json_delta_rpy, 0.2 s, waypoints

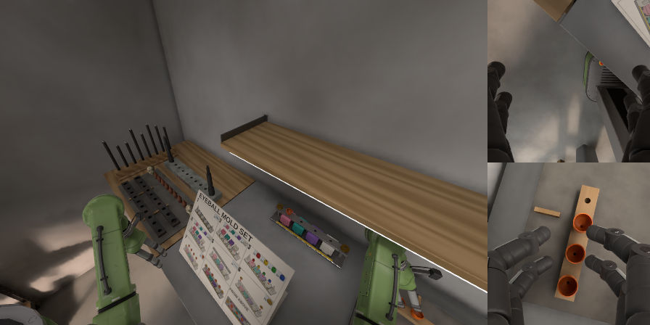R 346 -495 88, -24 -52 -82, -91 41 1, 36, tips 19 -26 147, 18 26 147, -18 26 147, -18 -26 147. L 370 379 136, 0 0 -100, 0 -100 0, 126, tips 18 74 147, 18 -74 147, -18 -74 147, -18 74 147. Base. Camera 119 6 744, 80 6 -59, 7 -100 0

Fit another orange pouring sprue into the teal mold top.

{"right": {"position": {"x": -12.0, "y": -6.1, "z": -2.3}, "rotation": {"roll": -1.5, "pitch": -0.1, "yaw": -3.0}, "thumb": {"thumb_x": 0.0, "thumb_y": -0.1, "thumb_z": 0.0}, "index": {"index_x": 0.0, "index_y": 0.1, "index_z": 0.0}, "middle": {"middle_x": 0.0, "middle_y": 0.5, "middle_z": -0.1}, "ring": {"ring_x": 0.0, "ring_y": 0.4, "ring_z": -0.1}}, "left": {"position": {"x": -0.1, "y": 0.1, "z": 0.1}}, "base": {"forward": 0.1, "left": -0.1, "turn_left": 0.0}}
